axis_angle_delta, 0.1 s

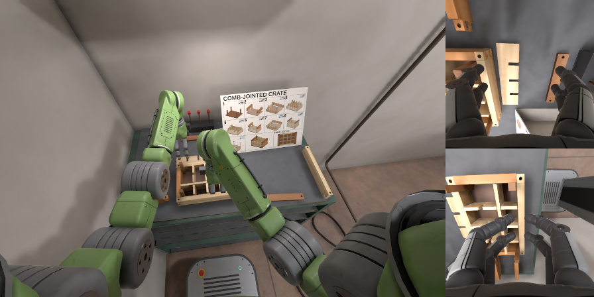R 394 -16 159, 0 0 -100, -100 -3 0, 16, tips 19 -16 146, 18 16 146, -18 15 147, -18 -15 146. L 632 123 116, -1 0 -100, 100 2 -1, 120, tips 18 68 147, 18 -68 146, -18 -68 147, -18 68 147. Base. Head -6 54. Camera 106 -9 791, 58 -6 -81, -11 -99 0

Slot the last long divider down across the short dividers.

right position: -0.1 0.0 0.1; rotation: -0.61 0.79 0.11 0.4; gripper: 1.6; thumb: 0.0 0.0 0.0; index: 0.0 0.0 0.0; middle: 0.0 0.0 0.0; ring: 0.0 0.0 -0.1
left position: 0.1 0.1 -1.9; rotation: -0.52 -0.82 0.24 0.7; gripper: 12.0; thumb: 0.0 0.0 0.0; index: 0.0 0.0 0.0; middle: 0.0 0.0 0.0; ring: 0.0 0.0 0.0
base: 0.0 0.0 0.0
head: 0.1 0.0
